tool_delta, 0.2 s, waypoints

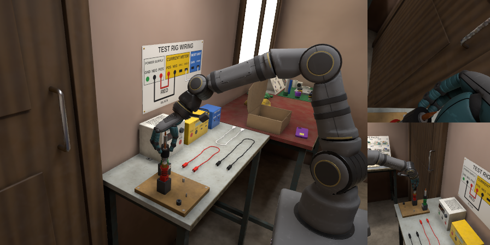R -39 387 716, 0 100 0, -97 0 -25, 22, tips 13 21 105, 20 55 106, 5 54 105. Base. Camera 559, 2 38 92, 100 -5 0

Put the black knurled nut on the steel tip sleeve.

R500500508500500452486t500505498i500497499m500498499 B500500500
